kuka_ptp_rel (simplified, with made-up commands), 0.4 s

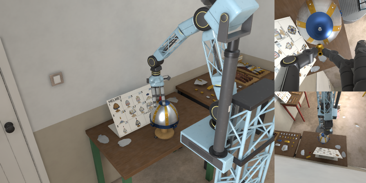R joints -3 14 8 123 0 44 -142, 554 93 329, -2 3 -100, -89 46 3, 6, tips 0 -17 175, 30 103 173, 0 13 178, -30 98 176. Torso joints 539. Base. Camera -583 1009 1200, 73 -48 -49, -58 -81 -6

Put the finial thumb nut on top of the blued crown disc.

PTP_REL {A1 2.83, A2 -3.03, A3 -0.07, A4 1.17, A5 -0.64, A6 2.72, A7 -8.16}
GRIP(0.0)
